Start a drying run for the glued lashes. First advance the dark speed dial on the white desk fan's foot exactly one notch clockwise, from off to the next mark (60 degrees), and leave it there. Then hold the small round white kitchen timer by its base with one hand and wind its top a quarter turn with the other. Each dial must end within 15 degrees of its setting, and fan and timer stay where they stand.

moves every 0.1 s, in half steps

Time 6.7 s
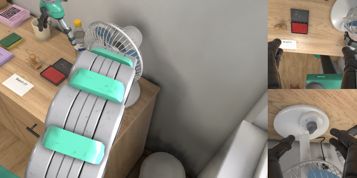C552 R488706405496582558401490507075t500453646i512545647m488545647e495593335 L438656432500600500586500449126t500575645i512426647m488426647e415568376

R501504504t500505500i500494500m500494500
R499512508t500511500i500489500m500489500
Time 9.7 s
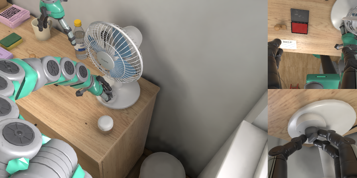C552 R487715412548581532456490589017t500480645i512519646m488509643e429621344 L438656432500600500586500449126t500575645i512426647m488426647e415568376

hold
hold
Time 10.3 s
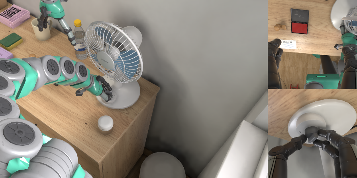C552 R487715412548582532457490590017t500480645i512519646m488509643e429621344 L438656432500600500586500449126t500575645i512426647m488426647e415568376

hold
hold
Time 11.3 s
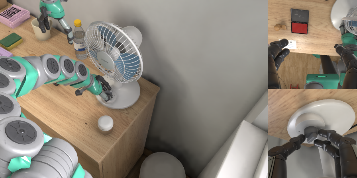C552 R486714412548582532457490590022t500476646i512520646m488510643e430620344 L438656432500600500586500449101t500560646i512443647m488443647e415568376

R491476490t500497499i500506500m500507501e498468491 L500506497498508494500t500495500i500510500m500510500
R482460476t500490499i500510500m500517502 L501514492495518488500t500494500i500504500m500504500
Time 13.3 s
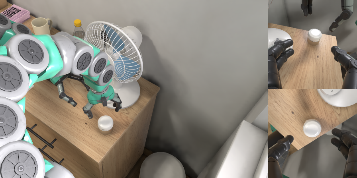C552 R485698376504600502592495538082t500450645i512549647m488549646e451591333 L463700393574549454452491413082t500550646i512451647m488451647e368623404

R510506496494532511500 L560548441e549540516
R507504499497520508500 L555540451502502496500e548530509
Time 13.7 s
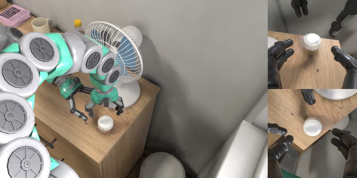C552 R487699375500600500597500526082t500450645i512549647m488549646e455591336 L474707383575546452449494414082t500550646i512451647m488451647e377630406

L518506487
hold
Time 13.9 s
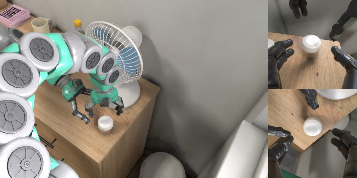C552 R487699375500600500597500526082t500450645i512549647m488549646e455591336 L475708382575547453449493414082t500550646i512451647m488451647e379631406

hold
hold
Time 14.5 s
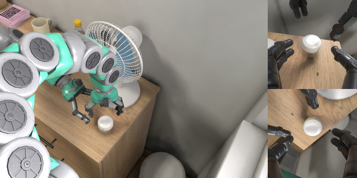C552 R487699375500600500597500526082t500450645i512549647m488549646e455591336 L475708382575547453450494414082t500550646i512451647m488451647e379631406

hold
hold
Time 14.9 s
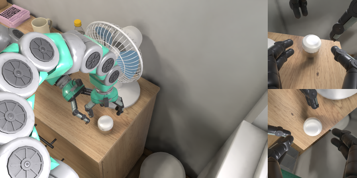C552 R487699375500600500597500526082t500450645i512549647m488549646e455591336 L475708382575547453450494414082t500550646i512451647m488451647e379631406

hold
hold
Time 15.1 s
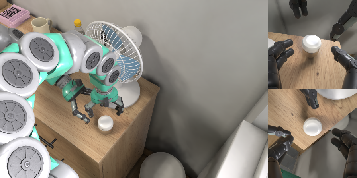C552 R486699375500600500597500526082t500450645i512549647m488549646e455591336 L475708382575547453450494414082t500550646i512451647m488451647e379631406

R500512500t500505500i500497500m500497500 L503514497t500496500i500502500m500502500
R500528500t500507500i500495500m500495500 L510528494t500494500i500504500m500504500e515518508
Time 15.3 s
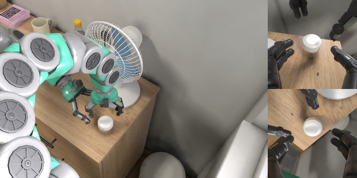C552 R487700375500600500597500526079t500452645i512548647m488548646e455592336 L476710382575547453450493414079t500548646i512452647m488452647e379632406

R500548500i500495500m500495500 L519544488e529530512
R499560501t500502500i500495500m500495500 L525552483i500504500m500504500e533540511
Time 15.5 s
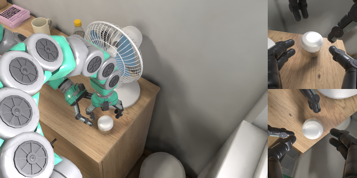C552 R487706376500600500597500526072t500456645i512545647m488545646e456594338 L478715381575547453450494414073t500545646i512454647m488454647e382635408

R499560499t500501500i500495500m500495500 L528552480i500504500m500504500e535540509
R499550499t500504500i500495500m500495500 L527544482t500499500i500505500m500505500e535532506
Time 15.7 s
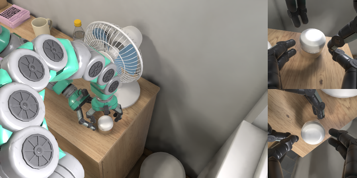C552 R486712376499600500597501526069t500456645i512542647m488542646e457597341 L481720379575546452449493414071t500544646i512457647m488457647e386639409

R501538499t500505500i500495500m500495500 L522530486t500496500i500505500m500505500e530520503
R501524499t500505500i500495500m500495500 L516518491t500496500i500505500m500505500
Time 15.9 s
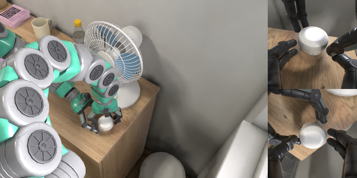C552 R486715375499600500597501526064t500459645i512540647m488540646e458599343 L483722378575546452449493414067t500543646i512459647m488459647e389642409

R500510500t500505500i500495500m500495500 L509508495t500495500i500505500m500505500
Rt500505500i500495500m500495500 Lt500495500i500505500m500505500
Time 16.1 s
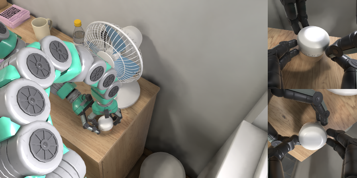C552 R486716375500600500597501526058t500462645i512537647m488537646e459600344 L484723377575547453450493414060t500540646i512462647m488462647e390643409

R499500501t500505500i500499500m500499500 L500500500t500495500i500505500m500505500
Rt500506499i500495499m500495499 Lt500499500i500501500m500501500
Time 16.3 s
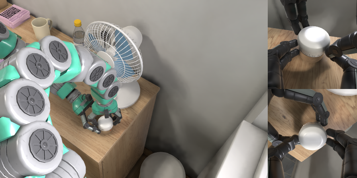C552 R486716375500600500597500526057t500463645i512537647m488536647e458600343 L484723377575547453450494414058t500538646i512463647m488463647e390643409

Rt500514497i500489498m500489498 Lt500493499i500506499m500506499
Rt500520495i500484497m500484497 Lt500485497i500512498m500512498
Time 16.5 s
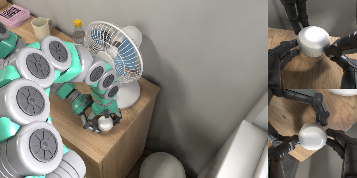C552 R486716375500600500597500526055t500464645i512536646m488535646e458600343 L484723377575547453450494414057t500537646i512463647m488464647e390643409

Lt500479495i500517497m500516497
R501500501500502500500t500520495i500484497m500484497 Li500516497
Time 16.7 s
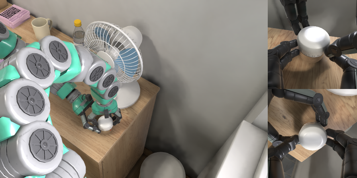C552 R486716375500600500597500526054t500464645i512535646m488535646e458600343 L484723377575547453450494414055t500536645i512464647m488464647e390643409

R501500501500510500500 Lt500479495i500518496m500517496
R500500500500522500500i500484497e485510498
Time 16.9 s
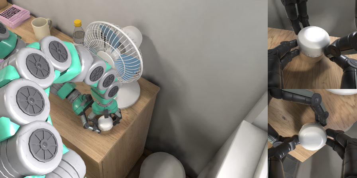C552 R486716375499600500598501521054t500464645i512535646m488535646e458600344 L484723377575547453450494414055t500536645i512464647m488465647e390643409

R500500500500542500500e480514496
R500500500499564499500 Lm500517497
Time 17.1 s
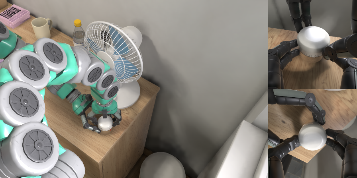C552 R486716375500600500599500510054t500464645i512535646m488535646e456601343 L484723377575547453450494414055t500536645i512464647m488465646e390643409

R500500500500582500500
R500500500500594500500
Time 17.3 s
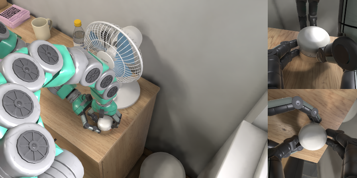C552 R486716376500600500598500483054t500464645i512535646m488535646e454603343 L484723377575547453450493414055t500536645i512464647m488465647e390643409

R501500499500602500500
R500500500500602500500
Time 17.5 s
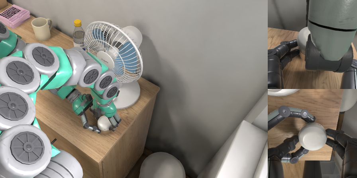C552 R486716376500600500581500441054t500464645i512535646m488535646e452605342 L484723377575547453450493414055t500536645i512464647m488465647e390643409

R501500499499600501500e497506500
R500500500499594501500e500502500
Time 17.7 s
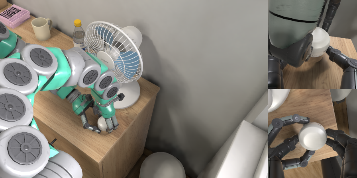C552 R486716376500600500556500417054t500464645i512535646m488535646e451606342 L484723377575547453450493414055t500536645i512464647m488465647e390643409

R501500499500578500500
R501500499500558500500e497502500
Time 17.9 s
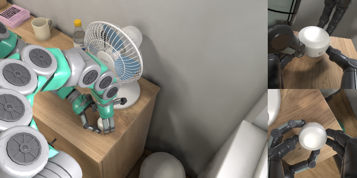C552 R486716376500600500538500407054t500464645i512535646m488535646e451606342 L484723377575547453450494414055t500536645i512464647m488465647e390643409

R500500500500532500500e504496502
R500500500
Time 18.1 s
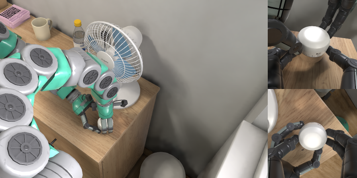C552 R486716376500600500524500403054t500464645i512535646m488535646e451606342 L484723377575547453450494414055t500536645i512464647m488465647e390643409

hold
hold
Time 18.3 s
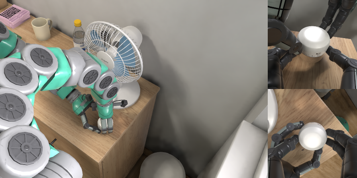C552 R486716376500600500524500403054t500464645i512535646m488535646e451606342 L484723377575547453450494414055t500536645i512464647m488465647e390643409

hold
R500498500t500517497i500487498m500487498 Lt500484497i500514498m500514498
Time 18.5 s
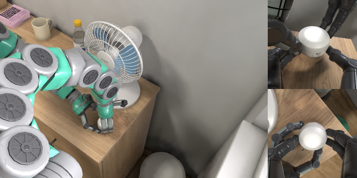C552 R486716376500600500524500403054t500464645i512535646m488535646e451606342 L484723377575547453450494414055t500536645i512464647m488465647e390643409

Rt500506499i500495499m500495499 Lt500494499i500505499m500505499
Rt500499500i500501500m500501500 Lt500501500i500499500m500499500
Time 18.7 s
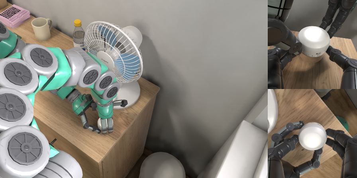C552 R486716376500600500524500403055t500463645i512536646m488535646e451606342 L484723377575547453450494414056t500537645i512464647m488464647e390643409

R500498500t500499500 Lt500501500i500499500m500499500
R500496500t500499500i500502500m500502500 Lt500501500i500499500m500498500
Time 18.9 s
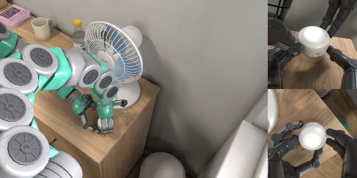C552 R486716376500600500524500403058t500462645i512537646m488536646e451606342 L484723377575547453450494414058t500538645i512463647m488463647e390643409

R500490500t500498500i500502500m500502500 L499498501t500502500i500498500m500498500
R500478500t500495500i500505500m500505500 L493494504t500505500i500495500m500495500
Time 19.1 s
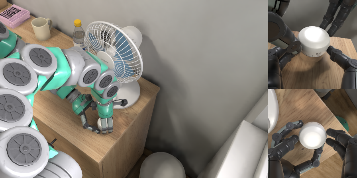C552 R486715376500600500524500403059t500461645i512538646m488537646e451605341 L484723377575547453450494414060t500539645i512462647m488462647e390643409

R500462500t500490500i500510500m500510500 L487490509t500511500i500490500m500490500
R500444500t500487500i500513500m500513500 L473478518t500513500i500487500m500487500
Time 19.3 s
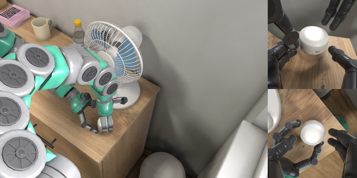C552 R486710376500600501524501403072t500454645i512544647m488544646e450604340 L482722378575547453450494414073t500546645i512455647m488456647e389642409

R503430500e506452476 L460466524
R501424499m500506500e509448476 L451454532
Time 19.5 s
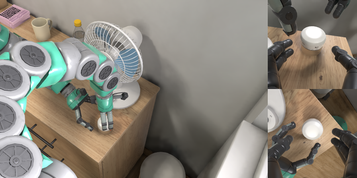C552 R487703375500600501524501403085t500448645i512550647m488550646e450599337 L477718381575547453450494414086t500552645i512449647m488449647e385638409

R500424500e503456476 L447450534500500500500
R500432503e497468479 L450446531
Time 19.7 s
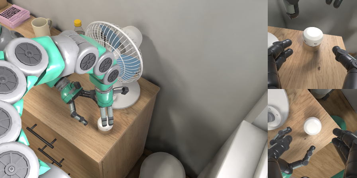C552 R486695375500600501524501403087t500447645i512551646m488551646e451594334 L472712384575547454450494413088t500553645i512448647m488448647e380633409

R499446501 L457450527
R501464501 L470460521
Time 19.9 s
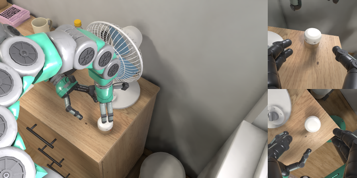C552 R486690375500600501524501403087t500447645i512551646m488552646e450592332 L468707387575547454450494413088t500553645i512448647m488448647e376627408

R500476500 L481474512
L493490504
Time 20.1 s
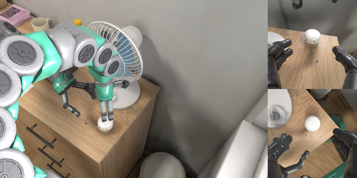C552 R487688375500600500524500403087t500447645i512551646m488552646e450591331 L466705388575547454450494414088t500553645i512448647m488448647e374624407

L497498500
hold
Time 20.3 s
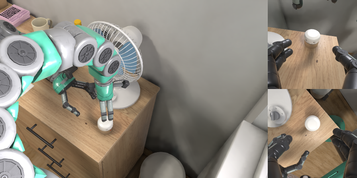C552 R486688375500600500524500403087t500447645i512551646m488552646e450590331 L466705388575547453450494414088t500553645i512448647m488448647e374624407

hold
hold
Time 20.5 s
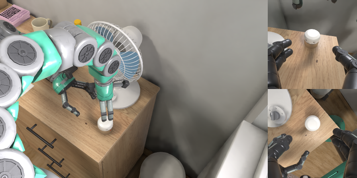C552 R486688375500600500524500403087t500447645i512551646m488552646e450590331 L466705388575547453450494414088t500553645i512448647m488448647e374624407

hold
hold
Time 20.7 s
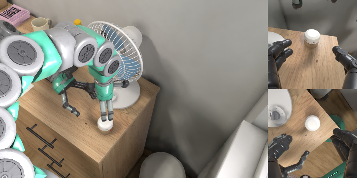C552 R486688375500600500524500403087t500447645i512551646m488552646e450590331 L466705388575547453450494414088t500553645i512448647m488448647e374624407

hold
hold
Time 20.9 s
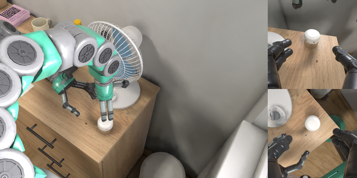C552 R486688375500600500524500403087t500447645i512551646m488552646e450590331 L466705388575547453450494414088t500553645i512448647m488448647e374624407

hold
hold
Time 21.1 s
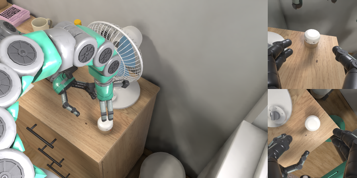C552 R486688375500600500524500403087t500447645i512551646m488552646e450590331 L466705388575547453450494414088t500553645i512448647m488448647e374624407

hold
hold
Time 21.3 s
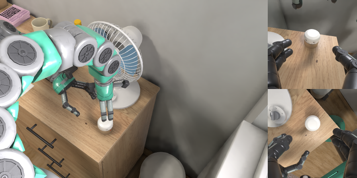C552 R486688375500600500524500403087t500447645i512551646m488552646e450590331 L466705388575547453450494414088t500553645i512448647m488448647e374624407

hold
hold
